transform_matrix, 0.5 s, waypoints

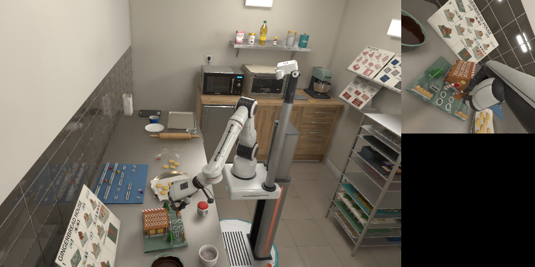R 506 363 132, 10 -26 -96, 99 7 8, 0, tips 21 54 176, 23 76 178, 9 64 89, -14 61 79, -31 59 72. Base. Camera 558 1387 1100, -12 -88 -46, -99 11 6
matrix: -0.049 0.994 0.096 0.506 0.963 0.072 -0.261 0.363 -0.266 0.079 -0.961 0.132; gripper: 0.000; thumb: 0.021 0.054 0.176; index: 0.023 0.076 0.178; middle: 0.009 0.064 0.089; ring: -0.014 0.061 0.079; little: -0.031 0.059 0.072
base: 0.000 0.000 0.000

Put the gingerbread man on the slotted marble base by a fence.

matrix: -0.054 0.994 0.091 0.505 0.964 0.076 -0.254 0.434 -0.259 0.074 -0.963 0.092; thumb: 0.022 0.063 0.173; index: 0.025 0.066 0.175; ring: -0.014 0.062 0.079; little: -0.030 0.059 0.072
